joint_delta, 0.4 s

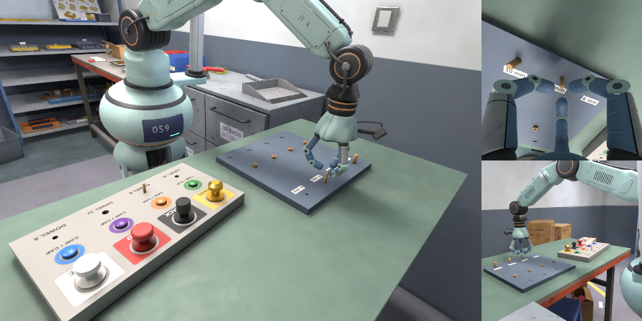R joints -19 54 65 -3 54 108, 591 210 53, 0 0 -100, 5 -100 0, 24, tips 0 -20 132, 17 10 133, -17 10 133. Torso joints 282. Base. Camera 922 -316 383, -70 53 -47, 59 81 4

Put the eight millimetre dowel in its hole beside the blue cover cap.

R501521494500484500485t500508500i492496500m507496500
